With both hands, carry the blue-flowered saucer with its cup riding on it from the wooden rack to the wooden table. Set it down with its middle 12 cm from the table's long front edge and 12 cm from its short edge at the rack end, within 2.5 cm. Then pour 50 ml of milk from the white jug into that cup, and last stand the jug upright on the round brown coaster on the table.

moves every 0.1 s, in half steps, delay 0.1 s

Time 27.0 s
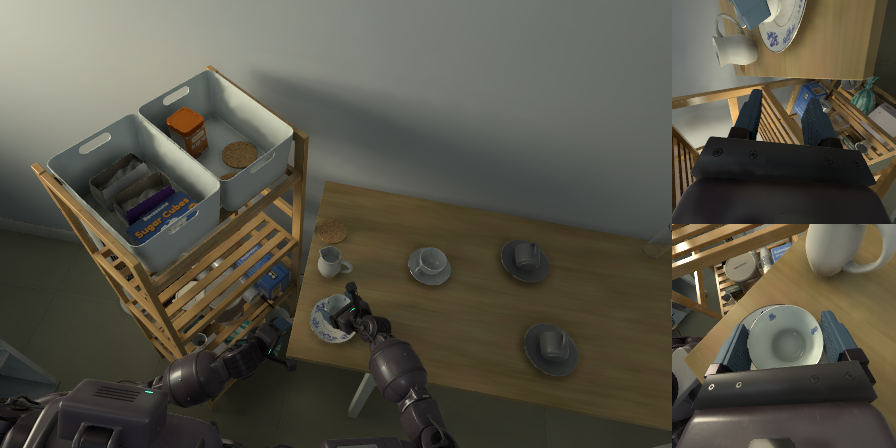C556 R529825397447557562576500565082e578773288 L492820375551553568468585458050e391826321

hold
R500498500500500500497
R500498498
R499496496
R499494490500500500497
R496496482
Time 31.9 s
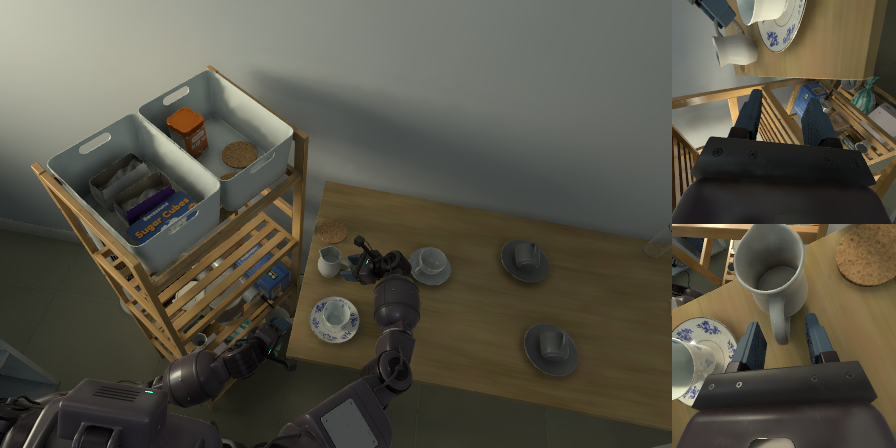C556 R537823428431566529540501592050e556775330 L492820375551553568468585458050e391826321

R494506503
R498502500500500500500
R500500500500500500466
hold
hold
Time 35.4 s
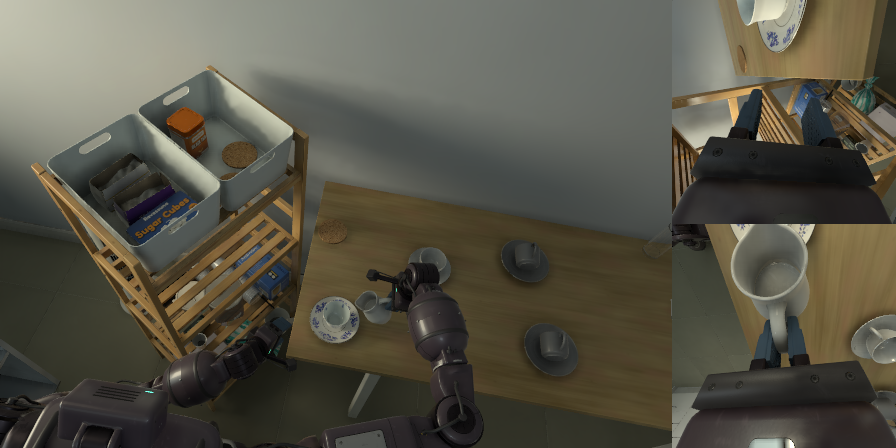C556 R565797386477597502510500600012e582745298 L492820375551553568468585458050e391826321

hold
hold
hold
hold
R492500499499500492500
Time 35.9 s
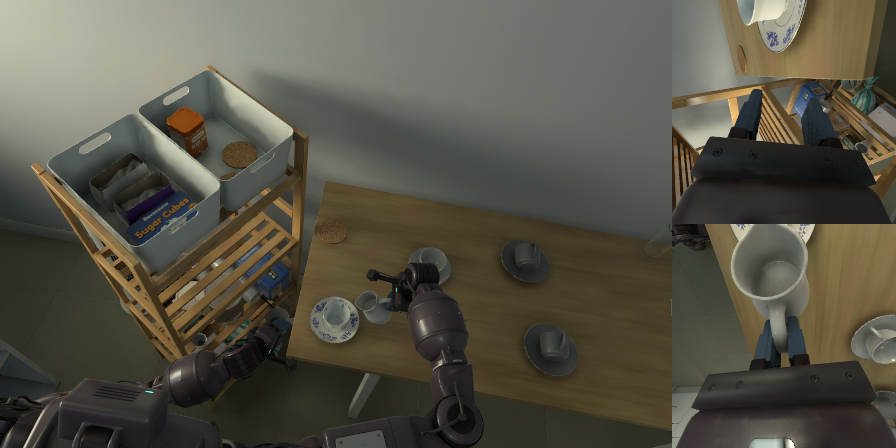C556 R565797386477597502510500600012e582745298 L492820375551553568468585458050e391826321

R482502500498500484500
R472506504499500474500
R468508504498500468500
R468508504497500464500
R468504504497500464500
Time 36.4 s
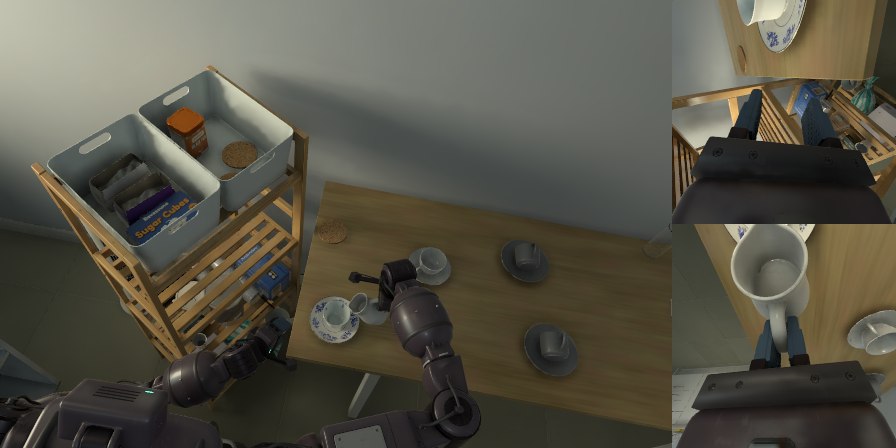C556 R559799386499600500510500600012e581744301 L492820375551553568468585458050e391826321

R468502504495500464500
R472498504495502464500
R478496503498502470500
R484494502499500476500
R488492500497500480500
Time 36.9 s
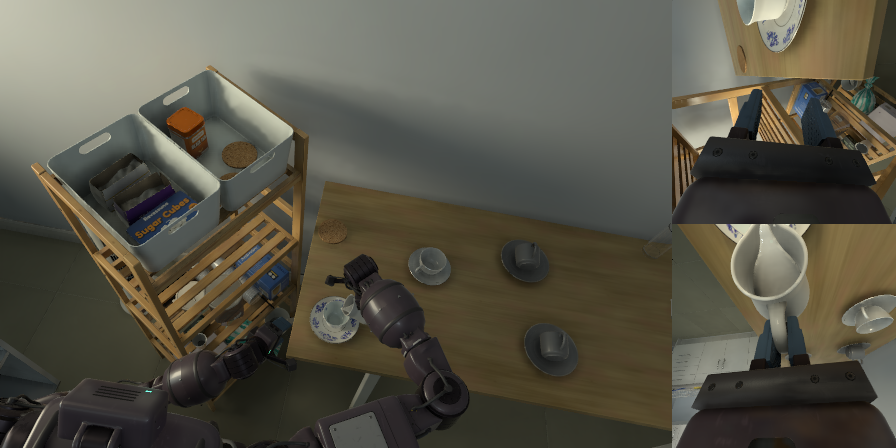C556 R552800387531595497510499599012e577745311 L492820375551553568468585458050e391826321

R488492502498500484500
R490494501498500488500
R494494499499500490500
R494496499499500492500
R494496501499500492500
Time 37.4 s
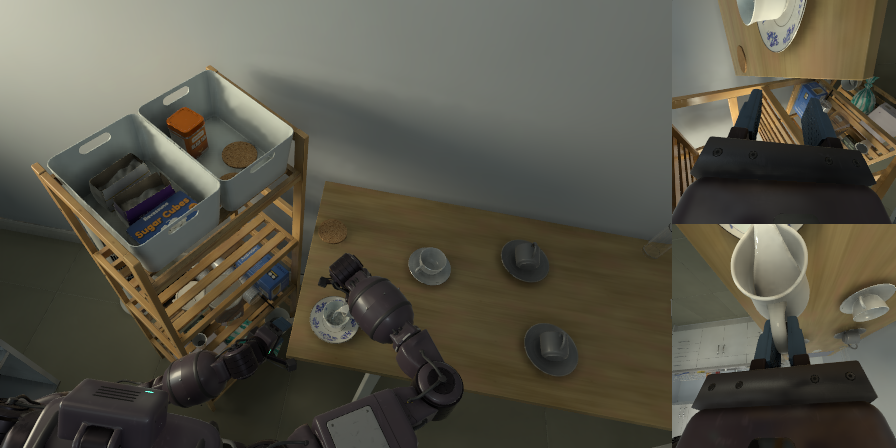C556 R550799387544590496510500599012e575746315 L492820375551553568468585458050e391826321

R496494503499500494500
R496494501499500496500
R498496498499500496500
R498498500
R498498500500500498500
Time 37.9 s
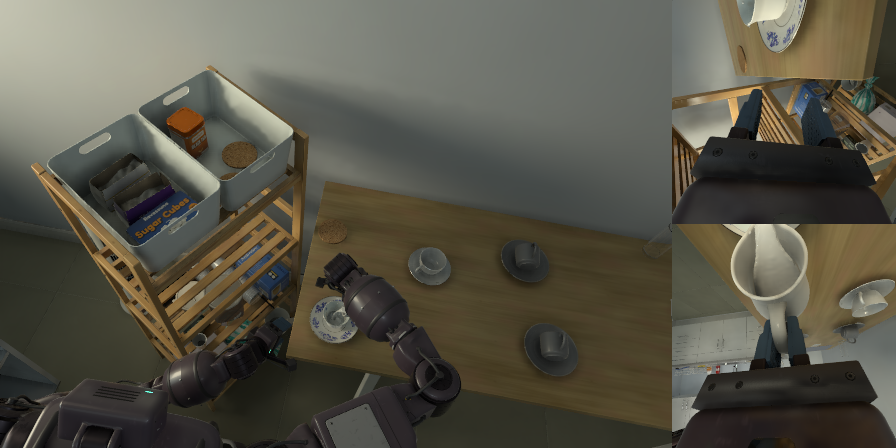C556 R549798387548588495510500600012e574746317 L492820375551553568468585458050e391826321

R498498500
R498498500500500498500
hold
hold
hold
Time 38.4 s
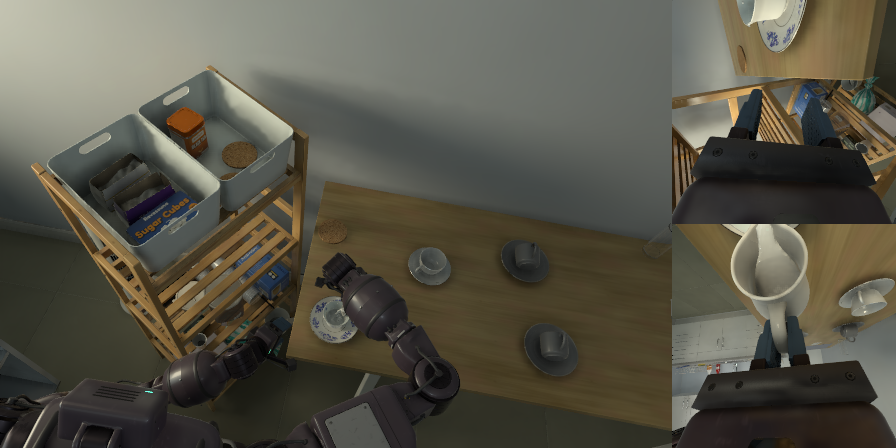C556 R548798387549587495510500600012e574746318 L492820375551553568468585458050e391826321

R498496498500500498500
hold
hold
hold
hold
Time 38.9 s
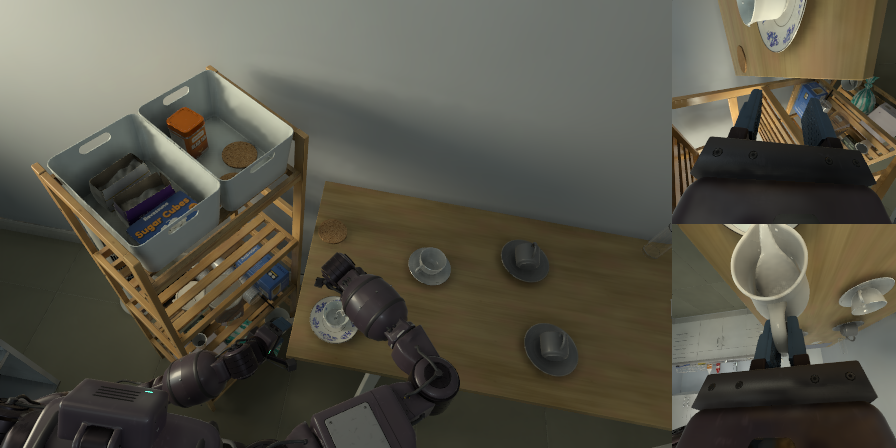C556 R548798387550587495510500600012e574746318 L492820375551553568468585458050e391826321

R500500500500500502500
R506504499501500510500
R514508498502500518500
R520510497503500526500
R522508497504500532500
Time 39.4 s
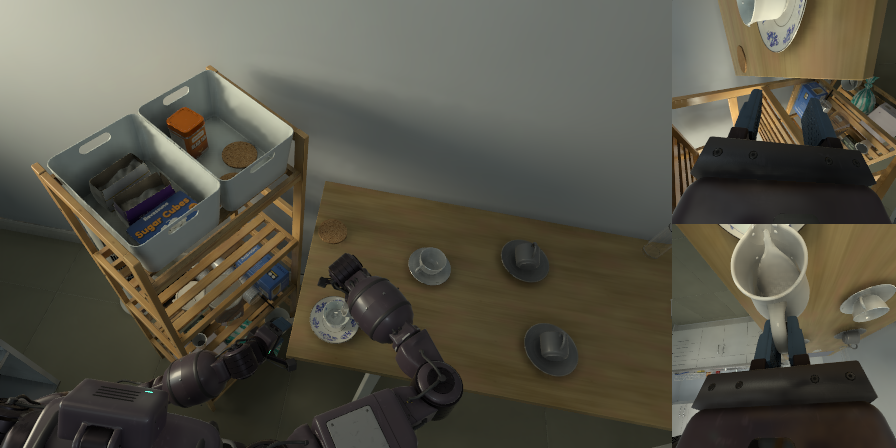C556 R550799387541591496510500600012e575746315 L492820375551553568468585458050e391826321

R522504497503500536500
R522500497503500536500
R524498497504498534500
R524496497504498530500
R520494497503500522500
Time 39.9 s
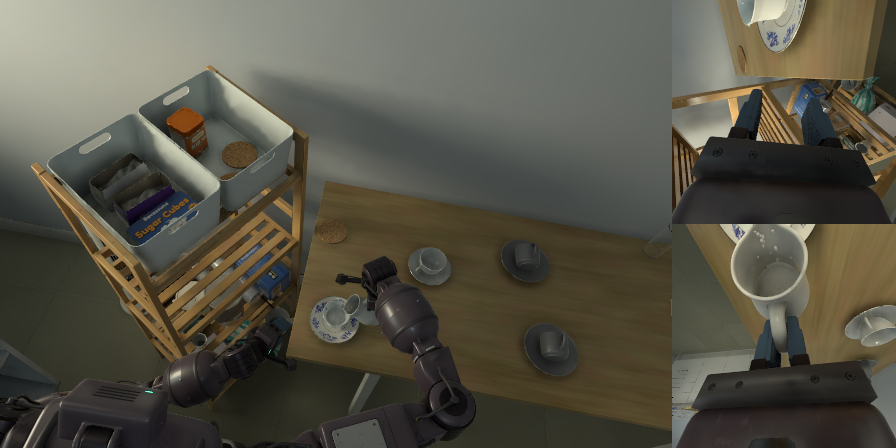C556 R556800386509600499509500600012e579745306 L492820375551553568468585458050e391826321

R512494500502502516500
R506496499
R502498500
R500498500
hold
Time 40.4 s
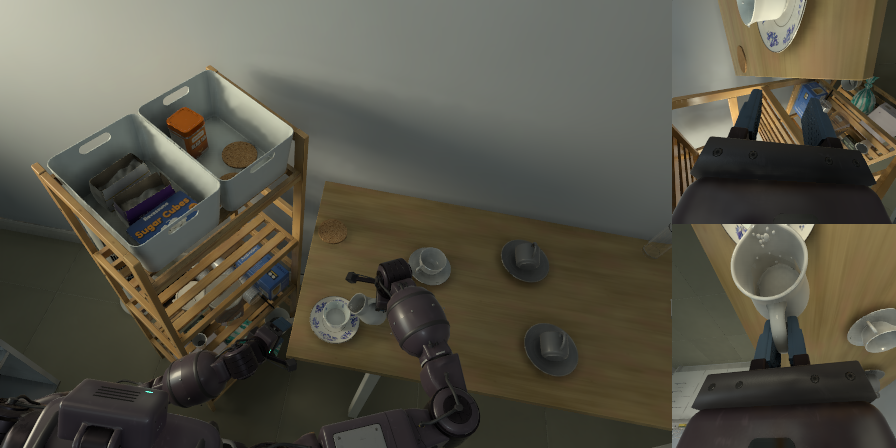C556 R559800386499600500510500599012e581744302 L492820375551553568468585458050e391826321

hold
R500496500501502504500
R502494500501506506500
R504494499501510510500
R503494504502514514500
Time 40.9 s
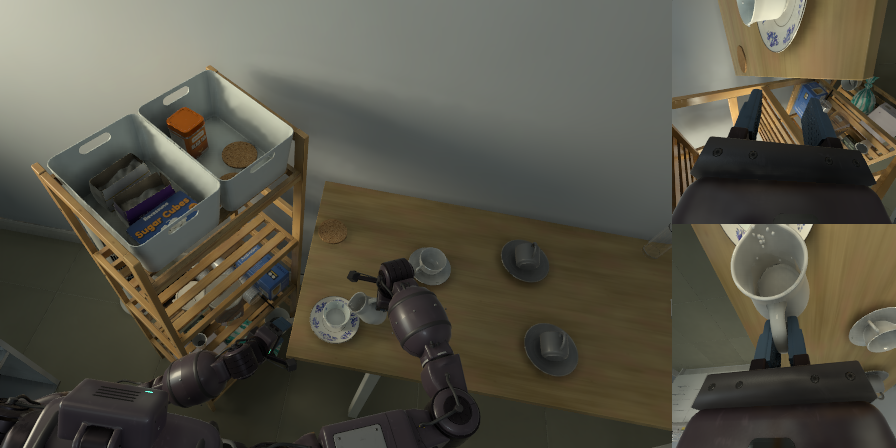C556 R559799386497600501513500599012e581744302 L492820375551553568468585458050e391826321

R498500512504520518500
R491508523505526522500
R486516534505526522500
R482522547509526521500
R473528558511528523500
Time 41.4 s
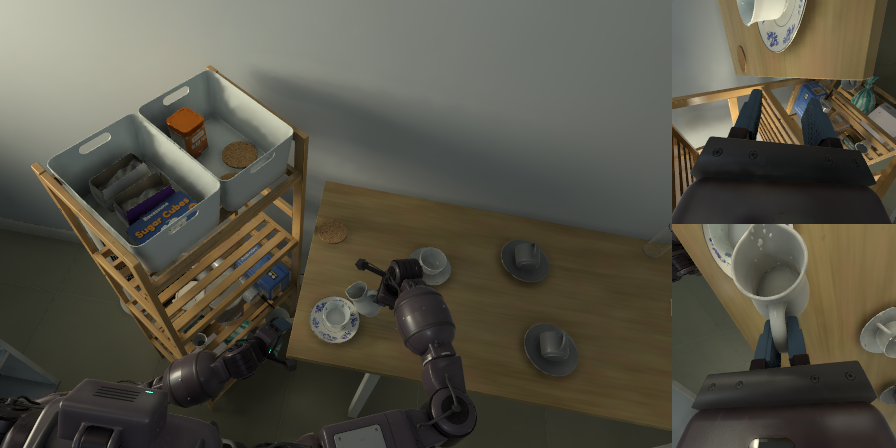C556 R556802394477597509536500593012e579750304 L492820375551553568468585458050e391826321

R470530564511528523500
R467532573511526521500
R464534581513526520500
R463532588515528520500
R462528592517528518500
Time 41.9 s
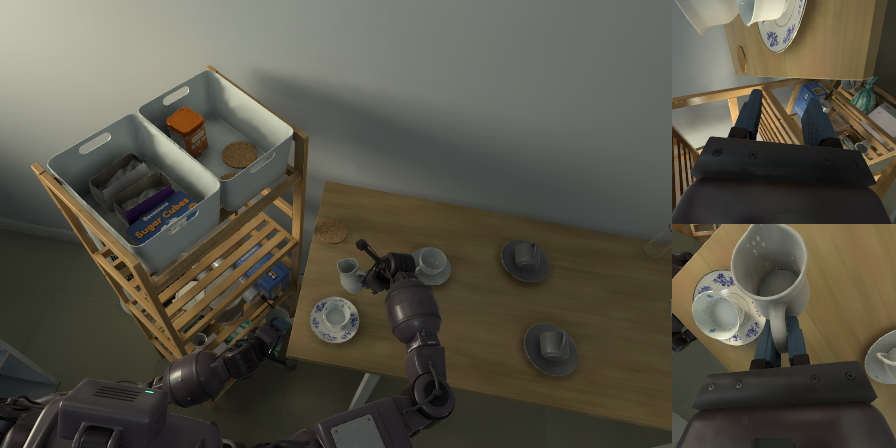C556 R548810412464590525557501582012e574759313 L492820375551553568468585458050e391826321

R462522596517526518500
R463518598519526518500
R465514598518528516500
R466510595520528515500
R472506591520526513500
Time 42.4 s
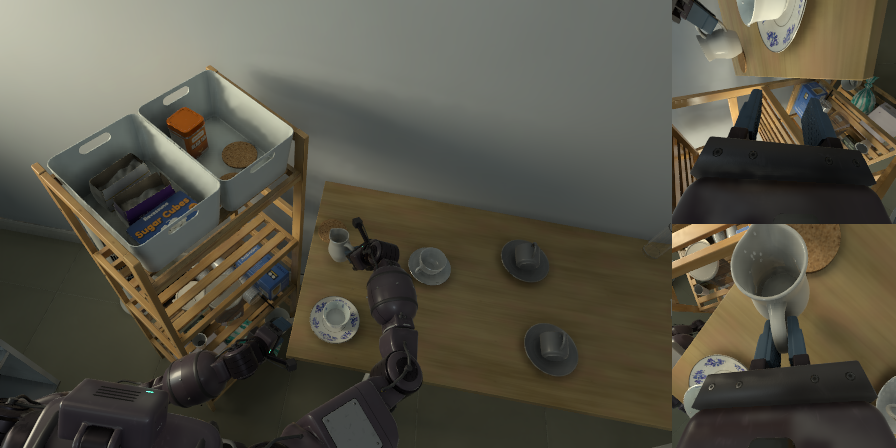C556 R539816439460578547576501564012e560769329 L492820375551553568468585458050e391826321

R477504584520526511500
R481508571517524510500
R487514552513520506500
R492520533506516503500
R496522519504510499500
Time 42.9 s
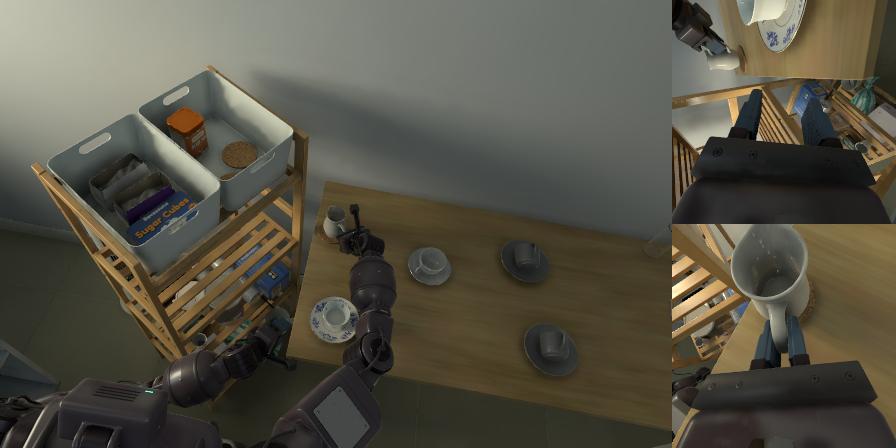C556 R534819457465567566589501546012e545774341 L492820375551553568468585458050e391826321

R499520506502506500500
R498514500
R500506500
hold
hold
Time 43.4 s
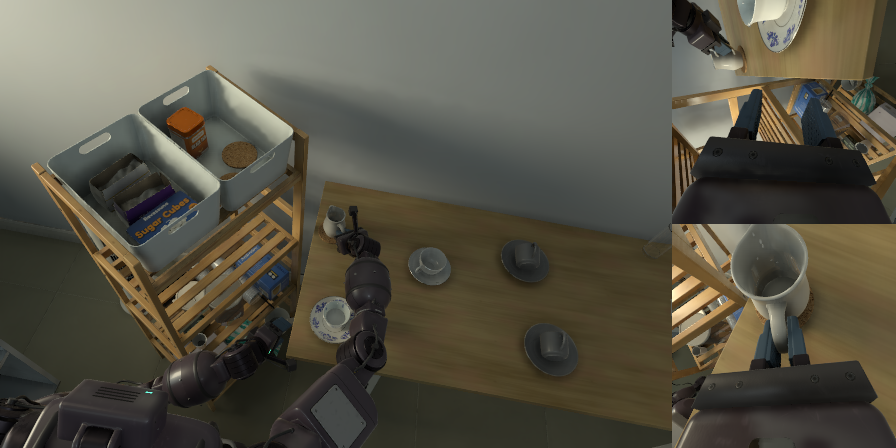C556 R533823459468566568590501543012e541776343 L492820375551553568468585458050e391826321

R500504500500500498538
hold
hold
hold
R500500500 L500498500
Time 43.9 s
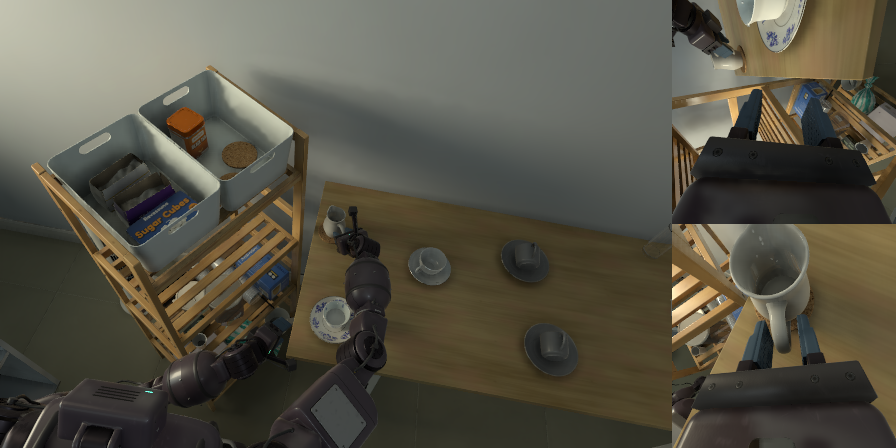C556 R533824459468566568590500543039e541776343 L492820375551553568468585458050e391826321

hold
hold
hold
R500498500
R503494496
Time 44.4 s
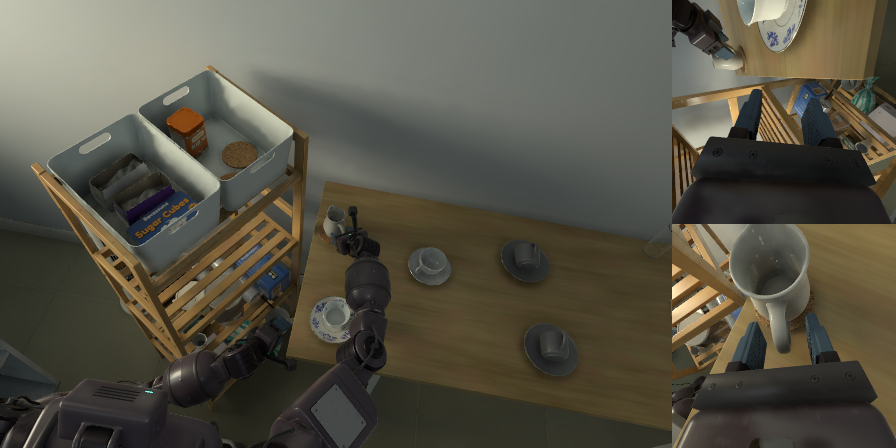C556 R533824459468566568590500543050e541776343 L492820375551553568468585458050e391826321

R507488489
R510482481
R511476476
R516466468
R519458461
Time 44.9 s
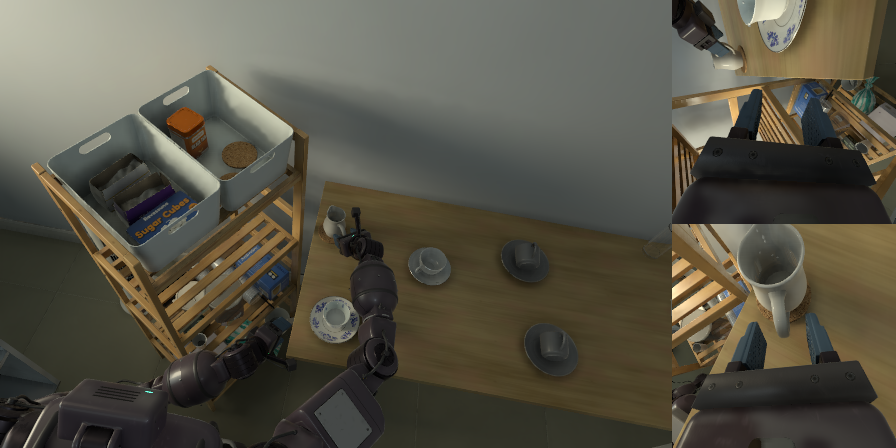C556 R535819454468566568591500543050e548775338 L492820375551553568468585458050e391826321

R522450457
R522448455
R519450461
R516460468
R509472479
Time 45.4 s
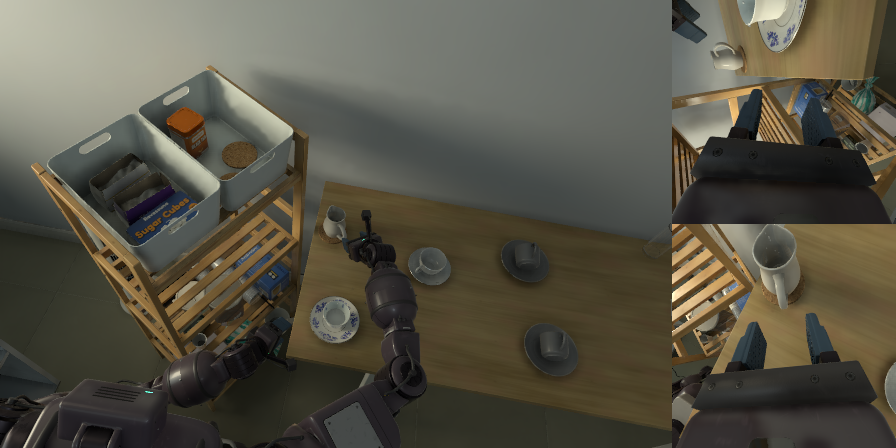C556 R541806443468566568590500543050e562769326 L492820375551553568468585458050e391826321

R506482487
hold
hold
hold
hold
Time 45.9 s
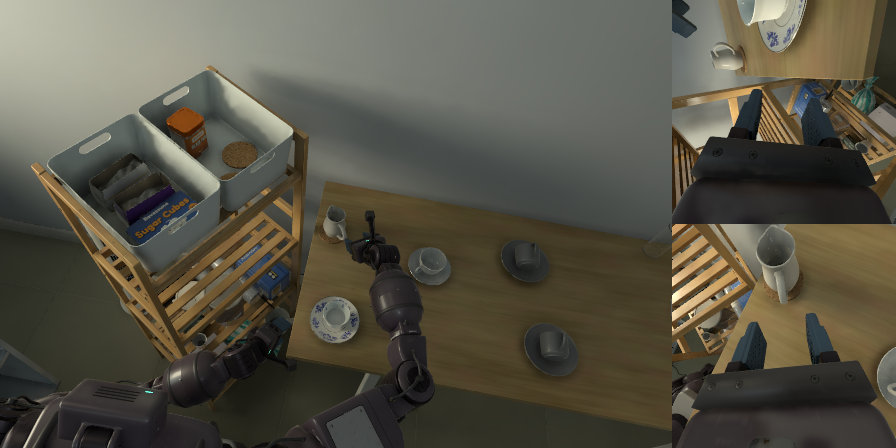C556 R542803440468566568590500543050e566767323 L492820375551553568468585458050e391826321

hold
hold
hold
hold
hold
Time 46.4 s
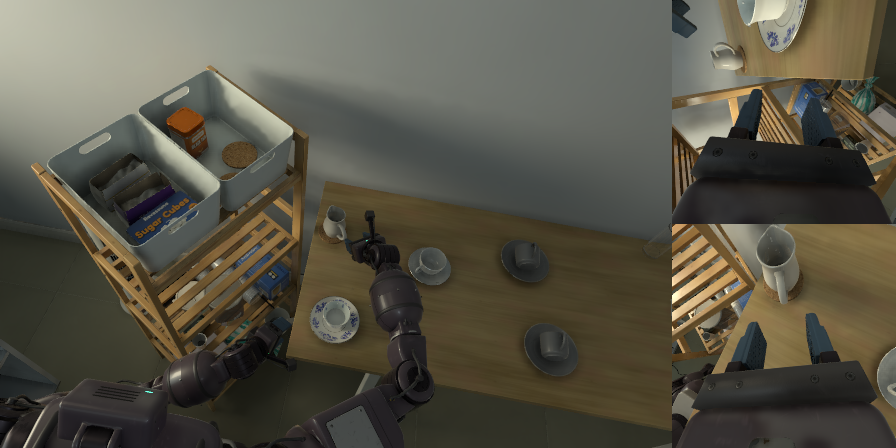C556 R542803440468566568590500543050e566767323 L492820375551553568468585458050e391826321

hold
hold
hold
hold
hold
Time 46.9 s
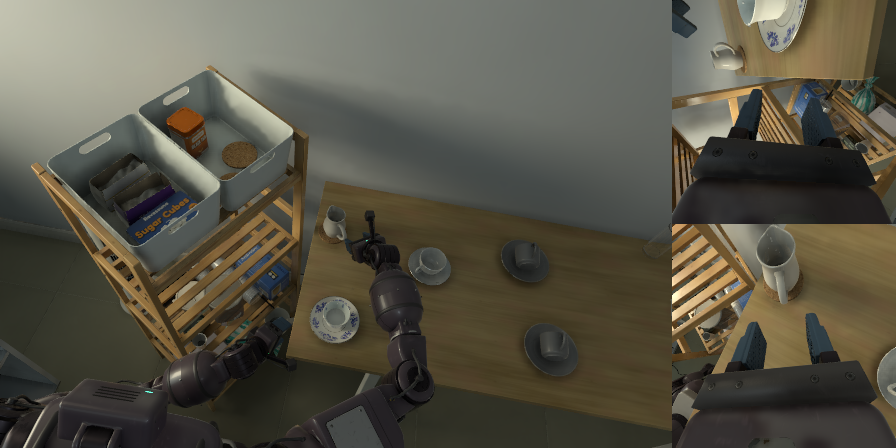C556 R542803440468566568590500543050e566767323 L492820375551553568468585458050e391826321

hold
hold
hold
hold
hold
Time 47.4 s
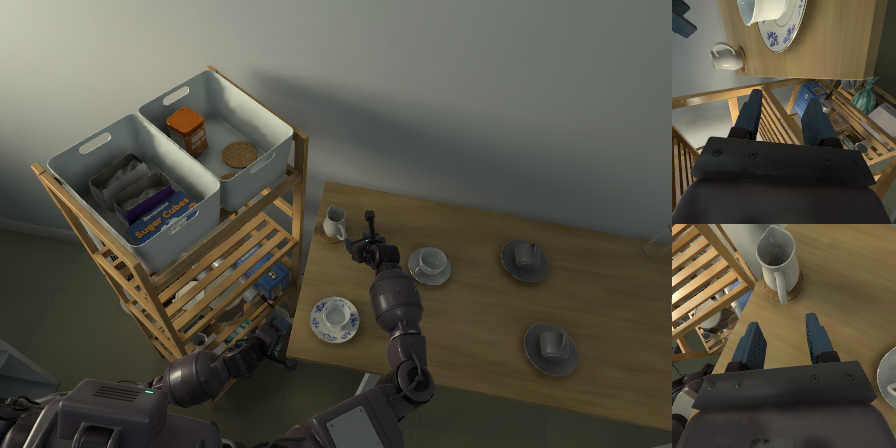C556 R542803440468566568590500543050e566767323 L492820375551553568468585458050e391826321

done
